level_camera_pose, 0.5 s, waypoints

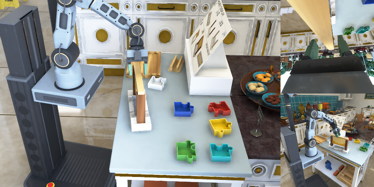R -12 832 1349, 5 87 -50, 100 0 10, 57. Base. Camera 1909, 0 58 82, 100 0 0
R497708587505587450600500510057 B500500500

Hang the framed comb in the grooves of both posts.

R488695596504586450600501510074
